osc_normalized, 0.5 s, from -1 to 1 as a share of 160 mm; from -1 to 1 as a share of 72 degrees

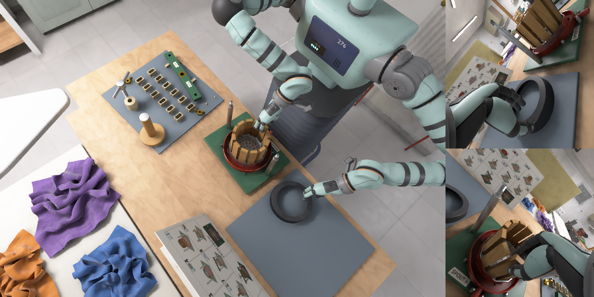R 388 44 140, -2 0 -100, 99 -12 -2, 12, tips 12 27 105, 20 51 105, 5 52 105. L 404 321 61, 18 5 -98, -84 53 -12, 30, tips 12 -18 105, 20 -61 105, 5 -60 105. Base. Camera 800 266 952, -28 -28 -92, -77 64 4

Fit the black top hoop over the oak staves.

[0.336, -0.332, 0.376, 0.001, -0.004, -0.073, -0.25, 0.000, -0.115, 0.000, 0.000, 0.118, 0.000, 0.000, 0.111, 0.004, 0.000, 0.000, 0.000, 0.000, 0.000, 0.000, 0.26, 0.000, 0.000, 0.000, 0.000, 0.000, 0.000, 0.000, 0.000, 0.000, 0.000, 0.000, 0.000]
